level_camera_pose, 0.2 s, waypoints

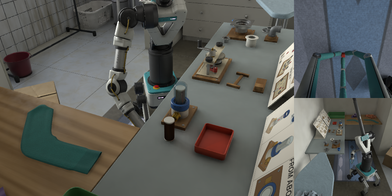R 23 1329 1178, 0 100 0, -52 0 85, 13, tips 0 -13 199, 11 7 199, -11 6 199. Base. Camera 1377, -3 56 83, 100 5 0
R506832544500600500448500585013t500500500i500500500m500500500 B500500500

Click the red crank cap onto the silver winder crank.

R506830544500600500448500585001t500506498i493493497m508495497
